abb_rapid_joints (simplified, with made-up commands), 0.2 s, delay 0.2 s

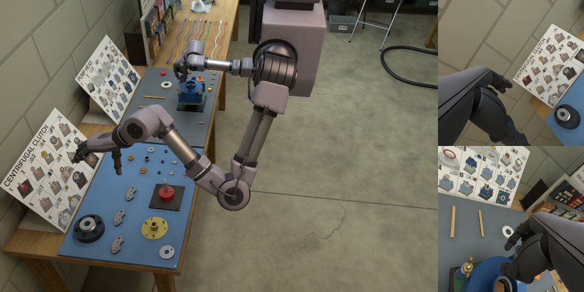R joints -1 19 96 -7 -68 45, 463 -445 152, 0 0 -100, 77 -64 0, 11, tips 14 28 124, 22 64 126, 5 44 71, -11 41 62, -27 39 57. L joints 11 34 126 25 -82 1, 522 386 407, 26 20 -94, -95 24 -21, 96, tips 15 12 123, 26 -105 124, 5 -106 125, -16 -106 122, -40 -102 103. Torso joints 738. Base. Camera 84 1082 1213, 9 -71 -70, -99 -12 0
T_ROB_R: MoveAbsJ [-1.1,18.9,96.5,-6.6,-67.9,45.4], v10, fine, tool0;
T_ROB_R: g_MoveTo 10.7;
T_ROB_R: Set_thumb [13.8,28.4,124.3];
T_ROB_R: Set_index [22.0,64.1,125.6];
T_ROB_R: Set_middle [5.0,44.1,70.6];
T_ROB_R: Set_ring [-11.5,41.0,62.4];
T_ROB_R: Set_little [-27.3,38.7,57.0];
T_ROB_L: MoveAbsJ [11.5,34.4,126.1,25.2,-82.0,1.4], v10, fine, tool0;
T_ROB_L: g_MoveTo 96.0;
T_ROB_L: Set_thumb [15.0,12.0,123.1];
T_ROB_L: Set_index [25.9,-105.4,124.4];
T_ROB_L: Set_middle [5.0,-106.2,125.3];
T_ROB_L: Set_ring [-16.1,-106.3,121.7];
T_ROB_L: Set_little [-39.7,-102.0,103.2];
Set_torso [737.5];
Set_base [0.0,0.0,0.0];

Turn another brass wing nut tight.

T_ROB_R: MoveAbsJ [-4.1,25.0,101.5,23.2,-59.8,3.4], v600, fine, tool0;
T_ROB_R: g_MoveTo 10.4;
T_ROB_R: Set_thumb [14.8,28.4,124.3];
T_ROB_R: Set_index [22.5,64.1,125.6];
T_ROB_R: Set_middle [5.0,43.4,74.4];
T_ROB_R: Set_ring [-11.5,40.5,65.7];
T_ROB_R: Set_little [-27.4,38.1,59.4];
T_ROB_L: MoveAbsJ [11.5,34.3,126.1,25.1,-82.0,1.4], v10, fine, tool0;
Set_base [-0.1,0.1,0.0];
